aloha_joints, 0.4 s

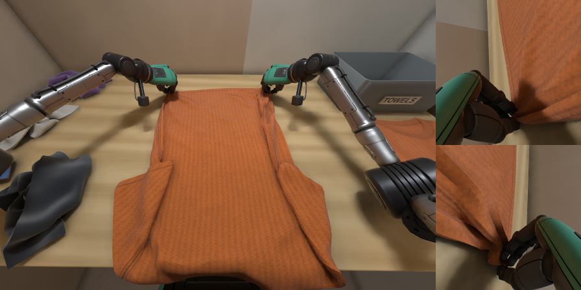R joints 70 30 -32 72 58 -58 -61, 764 -215 17, 55 -19 -81, 41 91 7, 4, tips 15 35 124, 21 55 126, 4 54 125, -13 52 122, -28 57 109. L joints 91 42 -73 74 78 -40 -48, 761 199 18, 56 19 -81, -41 91 -6, 0, tips 15 -37 125, 21 -52 126, 4 -48 126, -13 -47 122, -27 -49 110. Torso joints 123. Base. Head 0 34. Camera 212 0 347, 62 0 -78, 0 -100 0
[1.592, 0.738, -1.271, 1.283, 1.357, -0.701, -0.844, 0.00, 0.015, -0.037, 0.125, 0.021, -0.052, 0.126, 0.004, -0.048, 0.126, -0.013, -0.047, 0.122, -0.027, -0.049, 0.110, 1.221, 0.518, -0.550, 1.253, 1.004, -1.016, -1.069, 0.05, 0.015, 0.035, 0.124, 0.021, 0.055, 0.126, 0.004, 0.054, 0.125, -0.013, 0.052, 0.122, -0.028, 0.057, 0.109, 0.123, 0.000, 0.000, 0.000, -0.001, 0.601]

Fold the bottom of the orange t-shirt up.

[1.590, 0.732, -1.273, 1.273, 1.361, -0.702, -0.851, 0.00, 0.021, -0.083, 0.098, 0.018, -0.023, 0.111, 0.005, -0.034, 0.117, -0.013, -0.047, 0.122, -0.027, -0.049, 0.110, 1.229, 0.505, -0.558, 1.234, 0.997, -1.014, -1.070, 0.00, 0.015, 0.042, 0.125, 0.021, 0.046, 0.125, 0.004, 0.048, 0.125, -0.013, 0.046, 0.121, -0.028, 0.049, 0.109, 0.123, 0.000, 0.000, 0.000, -0.001, 0.601]
